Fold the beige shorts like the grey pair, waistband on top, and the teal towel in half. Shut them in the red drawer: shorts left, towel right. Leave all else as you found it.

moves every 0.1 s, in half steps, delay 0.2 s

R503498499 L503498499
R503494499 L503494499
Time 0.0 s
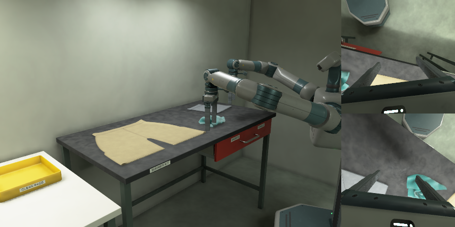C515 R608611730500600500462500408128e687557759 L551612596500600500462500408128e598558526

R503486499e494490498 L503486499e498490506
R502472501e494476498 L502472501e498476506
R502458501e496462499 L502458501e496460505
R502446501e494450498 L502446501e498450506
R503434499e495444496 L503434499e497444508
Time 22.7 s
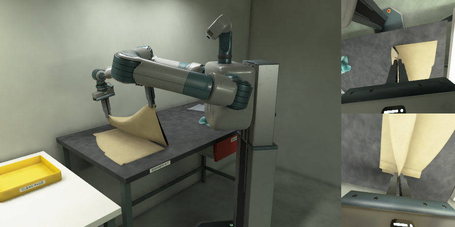C515 R400616658511599510430515431009e467536692 L474582587510599509429514431004e460522495

hold
hold
hold
hold
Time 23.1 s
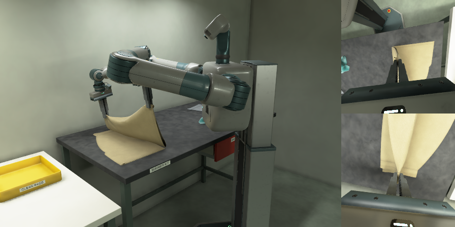C515 R398615656510599509429514430009e465536690 L472582584510599509429514431004e458521493

hold
hold
hold
hold
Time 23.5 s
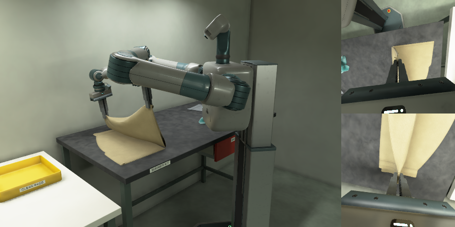C515 R397616655510599510430514430009e464536689 L471582583510599509429514431004e458522492

hold
hold
hold
hold
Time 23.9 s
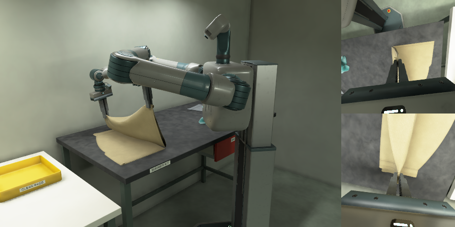C515 R397615656510599509429514431009e465536690 L471582583510599509429514431004e458522493

hold
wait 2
R504496499 L504498499 B501500500
R506496502 L508498503 B502501500
R509498505 L509498505 B503503500
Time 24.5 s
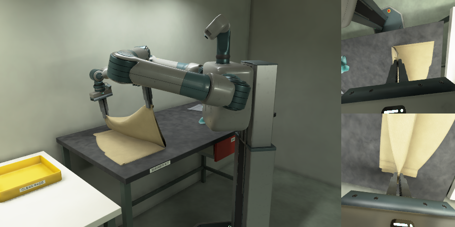C515 R397615655510599509429514430009e465536690 L471582583510599509429514431004e458522493

R512498508 L513498507 B505504500
R516496510 L516498508 B506505500
R519496513 L519498511 B508506500
R522498516 L522498516 B509507500
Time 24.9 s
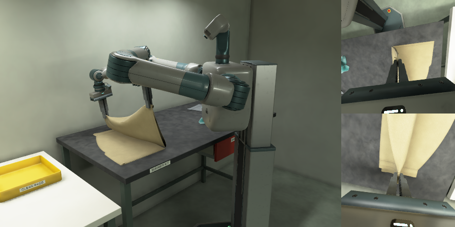C515 R397616655510599509430514430009e464536690 L471582583510599509429514431004e457522493

R526498518 L525498520 B510507500
R527498520 L527498520 B510507500
R530496523 L529498521 B511508500
R532496524 L532496524 B512509500
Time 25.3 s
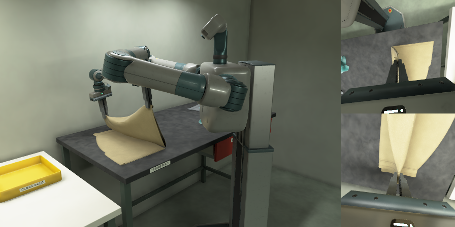C515 R397615655510599510429514431009e464536690 L471582583510599509429514431004e453521493

R532496524 L532498524 B513510500
R532496524 L534498525 B513510500
R533498527 L534498525 B514510500
R533496527 L535498527 B514510500
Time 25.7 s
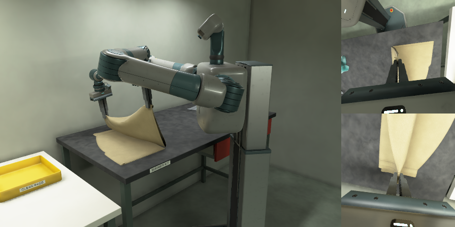C515 R397615655510599509429514430009e463536691 L471582583510599509429513431004e449520494

R534498529 L535498527 B514510500
R533498527 L533498527 B513510500
R534496525 L534498525 B513510500
R532496524 L532498524 B512510500
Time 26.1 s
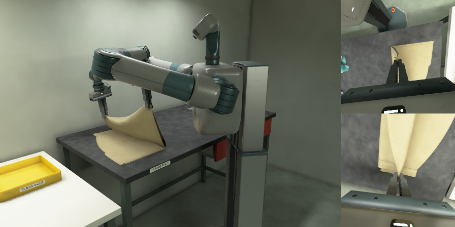C515 R396615655510599509429514430009e463537691 L470582583510599509429514431004e443518495

R530496523 L531498522 B511509500
R528498523 L529498521 B510508500
R527498520 L527498520 B510507500
R523498519 L523498519 B509506500
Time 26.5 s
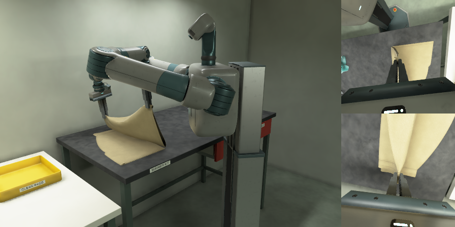C515 R396615655510599509429514430009e463537691 L471582583510599509429514431004e439517496

R521496514 L520498516 B508505500
R517496510 L517498512 B506505500
R516496510 L516498508 B505504500
R513496507 L513498505 B503503500
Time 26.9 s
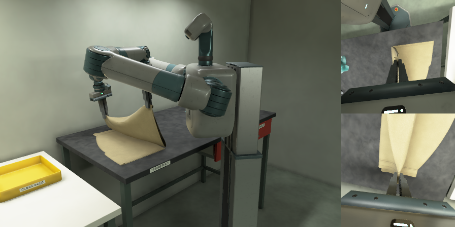C515 R397616655510599510429514430009e463538691 L471582583510599509429514431004e436517497

hold
L506498502
hold
hold
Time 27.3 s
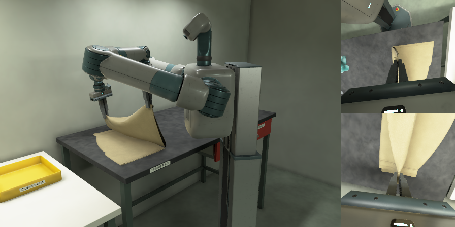C515 R397615655510599510429514431009e464538691 L471582583510599509429514431004e435516497

hold
hold
R501498496505500498500 L492502487506500496500
R498498495510500495500 L483508477510500491500
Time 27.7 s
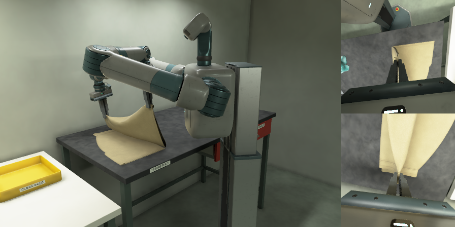C515 R397615656510599509429514431009e464538691 L471582584510599509429514431004e435516498

R496500492515498493500 L470514464514500486500
R493502489519498490500 L463520455517500483500
R491506488521498488500 L459526449520500480500
R493508489524498487500 L457532448523500478500
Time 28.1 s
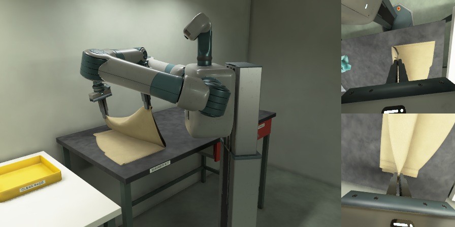C515 R397616655513598514430518431009e461538689 L469583581514598513430519431004e433521491

R493510489526498486500 L456540446525498477500
R491512488526496486500 L456546446526498475500
R490514486529496485500 L454554443526500475500
R490516486529496485500 L454562443527500473500
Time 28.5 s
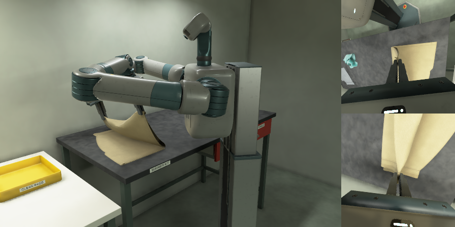C515 R395617653519595526433532433009e452537682 L461588573526593525433536435004e431536473

R490520486529496485500 L454572445527500473500
R491522488529494485500 L457580447527500473500
R491526488529494485500 L462584452526500475500
R491526488529494485500 L467586456526500475500
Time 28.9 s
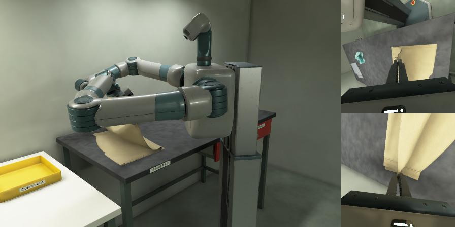C515 R393620651527587541438548438009e442538671 L453598564540583539441555442004e433557455

R491528490527494484500 L471584462523500478500e541598455
R491530490524494485500 L476580466519500481500
R493530491524494487500 L480574472516500485500
R494530492520494490500 L485570478514498486500
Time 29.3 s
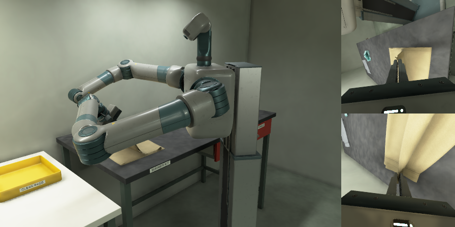C515 R391625650533578554444562445009e434542659 L447611558550572549449570450004e441577444

R494528494518494492500 L489562483510498489500
R496526494515494493500 L492554487510500491500
R498516495510496495500 L497534490
L500518494503500497500
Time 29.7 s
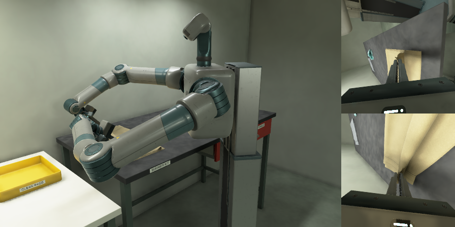C515 R390631649537567565451573452009e428548649 L443625553557560556457580458004e446588440

hold
L503500499
hold
hold
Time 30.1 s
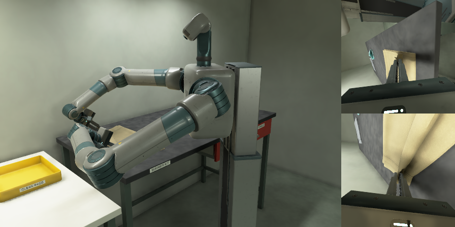C515 R389633648537563569454576455009e426550645 L443629552558557558459582460004e448592440

hold
hold
R502498501 L499498502
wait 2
R502498501501500498500
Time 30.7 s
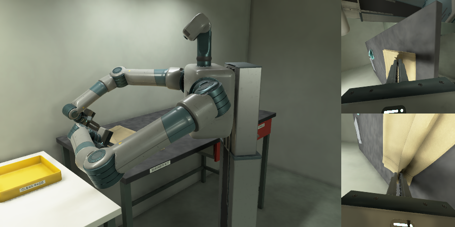C515 R389633648537563569454576455009e426550645 L443629552558557558459582460004e448592440

R502498501
hold
hold
R503502499 L501508498
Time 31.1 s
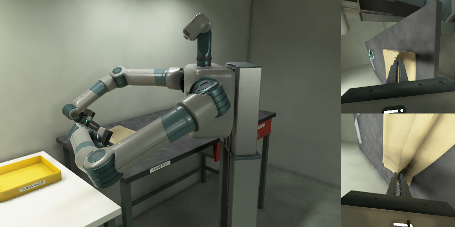C515 R389633648537562569454577455009e426551645 L442629552558557558459582460004e448592440

R503506499 L501520498
R503510499 L501530496
R503510499 L501532496
L501522498
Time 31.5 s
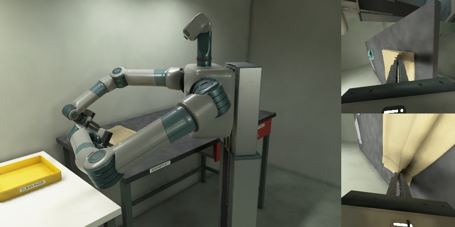C515 R389634648538562569455577455009e426551645 L442631552558557558459582460004e448593441

hold
R502500501
hold
L503498499
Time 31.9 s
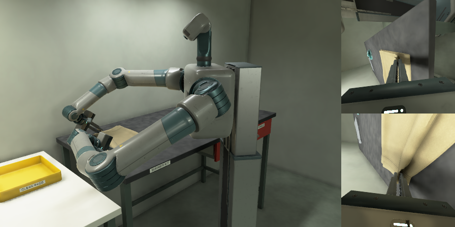C515 R389635648537562569455577455009e426552644 L442635552558557558459582460004e449595441

R503498499
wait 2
R503498499499500502510 L503498499500500500510
R503496499499500502503 L503498499500500500507
R503496499500500500505 L503496499500500500510
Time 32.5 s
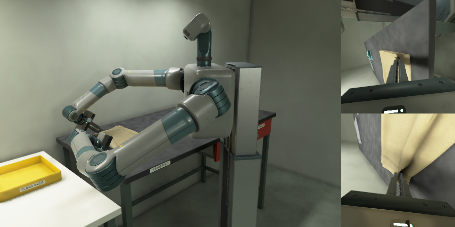C515 R389635648537562569455577455014e426552644 L442635552558557558459582460004e449595441

hold
R502496501
hold
R503496499
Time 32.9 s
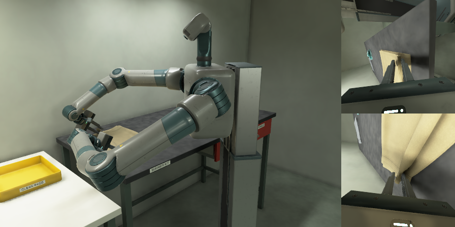C515 R389635648537562569455577455023e426552644 L442635552558557558459582460022e449595441

hold
L502496501
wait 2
L503498499
hold
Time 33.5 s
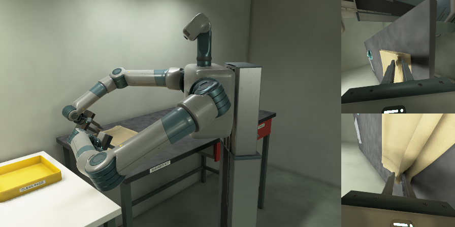C515 R389635648538562569455577455023e426552644 L442634552558557558459582460022e449595441

hold
R491498488497500503500 L491498488499500502500
R482498479494502506503 L480498478496500505503
R469496468491502507500 L468496465493500508500
R465494462488502510500 L464494459490500509504
R460488458485502512500 L459490455487500512500e487456489
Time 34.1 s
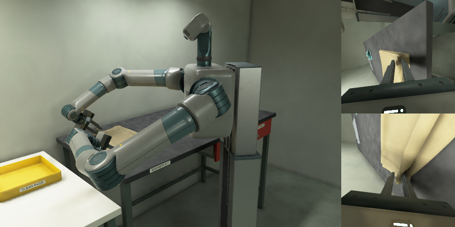C515 R387635646537564567453575454026e426552644 L440634550557559557458581459025e449594441

R460482456482502515504 L457484455484500515504
R466470458479502518500 L462474459483500519500
R476462466476502519503 L468464465479500522503
R489454477476502519500 L480456478477500522500
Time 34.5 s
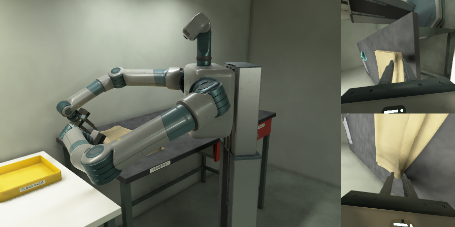C515 R380633640533572561448568448030e425551641 L433633543553567552453574453031e447588438

R501450485476502519503 L491450490477500524500
R508448490476504519500e529454557 L496448499477500522500
R510446491477504517500 L497446503479500522505
R512444491478504515500 L497446503481500519500
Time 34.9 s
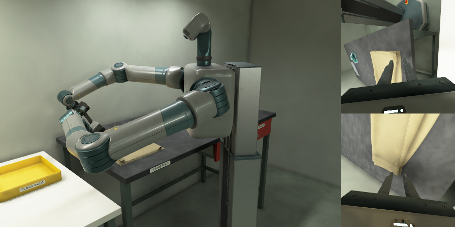C515 R378626636525583550440554441036e427544647 L429626539544579543444561444034e444578437

R512446490480502514503 L499448504483502517500
R512450490483502513500 L499452504484502515500
R510458491486502510500 L499458504487500512500
R506470494 L500470500
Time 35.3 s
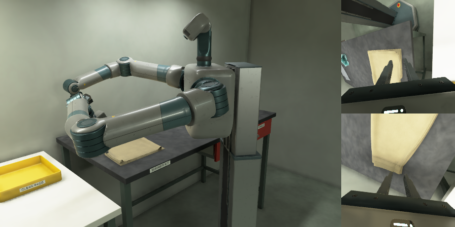C515 R379618634518590540435542436039e433537657 L428618540535587535438550439039e440567439

R506484496495500502500
L501494498499500502500
hold
hold
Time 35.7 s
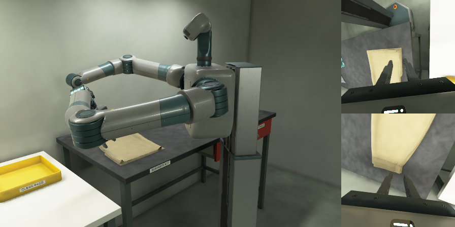C515 R380613633514593534433534434039e437534662 L428613540530590530436543436039e439561441

hold
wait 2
B500501495
B500503485
B500505474
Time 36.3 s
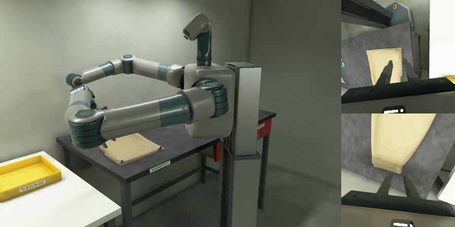C515 R380613633514593534433534434039e437534662 L428613540530591530436542436039e439561441

B501507464
B501509455
B501512446
B501513438
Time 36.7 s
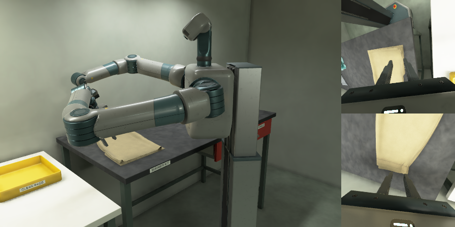C515 R387613643517593533429535439039e445534668 L428613547532591528431542441039e432561447

B502514431
B502515425
R500498500 B502516421
B502516419
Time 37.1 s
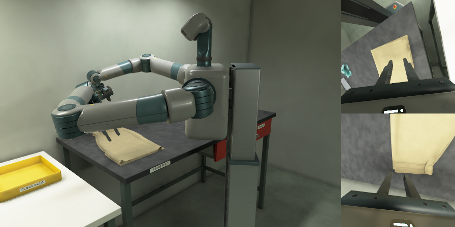C515 R406613664522593529419535452039e468534679 L429613562536591522422542454039e416561464

B502516418
B502516418
B502516419
B501516423
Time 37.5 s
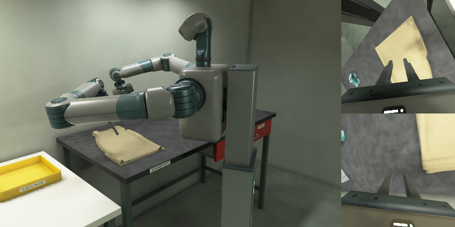C515 R437613688529593523410534472039e500534687 L436613583540591512413542473039e400561491

B501515427
B501513433
R501496496 B502512441
B501510449
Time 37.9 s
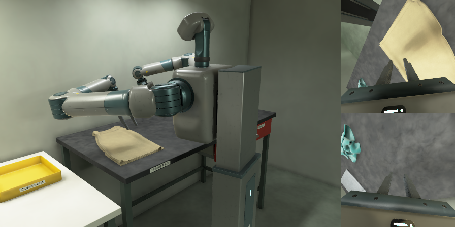C515 R471613703533593516406534493039e533534687 L447613601542591503410542494039e391561519

B501508458
B500506468
L501498496 B500505479
B500503489
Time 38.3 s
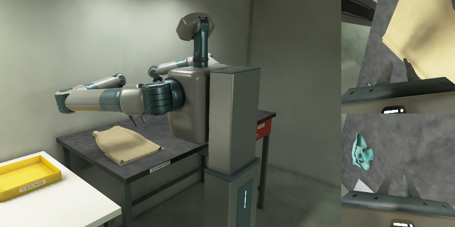C515 R494613708535593511406534507039e555534684 L456613611542591497410542507039e388561539

hold
hold
hold
hold
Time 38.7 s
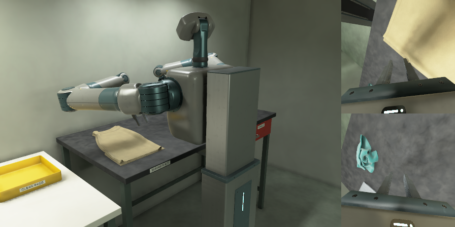C515 R503613709535593509407534512039e561534682 L459613614542591495410542511039e388561545

hold
hold
R480494484499494504503 L479496499499494502503
R458492470495490507500 L458492500500488506505
